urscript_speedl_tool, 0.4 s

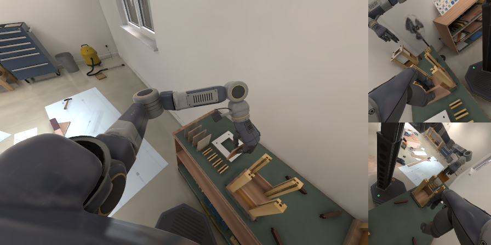R 560 367 -59, 0 100 -1, -84 0 55, 44, tips 15 17 124, 24 76 125, 6 76 125, -10 40 66, -21 39 59. L 220 451 243, 0 100 0, -58 0 81, 2, tips 14 -38 125, 25 -54 126, 6 -56 125, -10 -42 56, -22 -41 51. Base. Camera 753, 0 76 65, 100 0 0

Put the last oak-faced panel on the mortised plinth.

speedl(in_tool([0.000, 0.000, 0.000, 0.00, 0.00, 0.00]), a=5) # right
rq_move(138) # right
set_thumb([0.000, 0.000, 0.000]) # right
set_index([0.000, 0.000, 0.000]) # right
set_middle([0.000, 0.000, 0.000]) # right
set_ring([0.000, 0.000, 0.000]) # right
set_little([0.000, 0.000, 0.000]) # right
speedl(in_tool([-0.014, -0.199, -0.137, 0.00, 0.00, 0.00]), a=5) # left
rq_move(255) # left
set_thumb([0.004, 0.000, -0.001]) # left
set_index([-0.002, 0.002, -0.003]) # left
set_middle([0.000, 0.000, 0.000]) # left
set_ring([-0.001, -0.002, -0.003]) # left
set_little([0.000, 0.000, 0.000]) # left
set_base([0.000, 0.000, 0.000])
